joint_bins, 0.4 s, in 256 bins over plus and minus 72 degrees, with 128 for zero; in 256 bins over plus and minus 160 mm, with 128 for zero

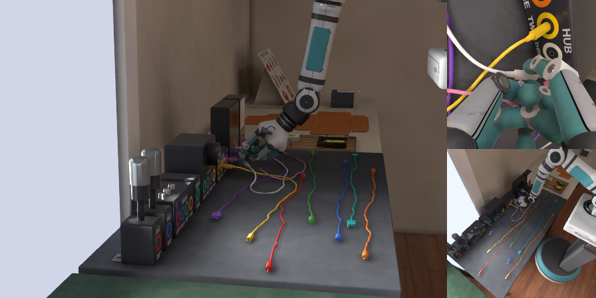R joints -3 60 110 3 -32 71, 667 21 46, 68 0 -74, 23 -95 21, 14, tips 0 15 123, 17 -6 149, 2 10 145, 16 -11 101, 23 8 78. Torso joints 813. Base. Camera 359 1984 519, 19 -96 -21, -98 -19 0

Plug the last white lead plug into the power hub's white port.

128 131 124 128 129 128 35 128 128 128 128 128 128 128 128 128 128 128 128 128 128 128 128 128 128 128
